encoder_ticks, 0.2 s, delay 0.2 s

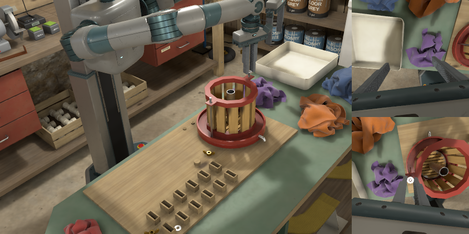R joints 108 3 -102 69 -69 87 95, 664 61 229, 0 0 -100, -52 -85 0, 19. L joints 109 45 -97 84 102 -97 38, 666 341 257, 0 0 -100, 0 -100 0, 128. Torso joints 655. Base. Camera 1143 -1193 967, -46 68 -58, 86 51 -9
3280,2079,888,2831,1259,3034,3128,19,3283,2562,941,2999,3211,942,2485,128,655,0,0,2048

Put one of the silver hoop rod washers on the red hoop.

3264,2083,880,2844,1247,3017,3135,0,3283,2562,941,2999,3211,942,2484,128,655,0,0,2048
